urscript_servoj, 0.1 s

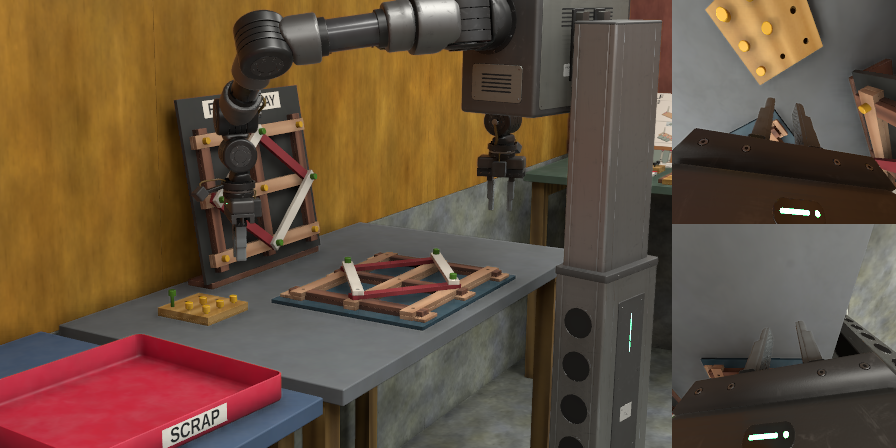R joints 76 29 -120 133 -70 -33 75, 300 -220 933, 0 0 -100, -91 -42 0, 33. L joints 84 56 -124 88 -51 -2 0, 462 483 910, 0 0 -100, 84 -54 0, 26. Torso joints 902. Base. Camera -1155 1900 1432, 67 -71 -21, -73 -69 0
servoj([1.3313, 0.5136, -2.0946, 2.3145, -1.2138, -0.5804, 1.3133]) # right
rq_move(178) # right
servoj([1.4594, 0.9807, -2.1623, 1.5363, -0.8864, -0.0381, -0.0086]) # left
rq_move(195) # left
set_torso([0.902])
set_base([0.000, 0.000, 0.0000])

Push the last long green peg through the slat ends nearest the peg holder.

servoj([1.3240, 0.5162, -2.0951, 2.3050, -1.2083, -0.5844, 1.3010]) # right
servoj([1.4139, 0.9927, -2.1190, 1.3264, -0.8904, 0.0660, -0.1856]) # left
rq_move(194) # left
set_torso([0.904])
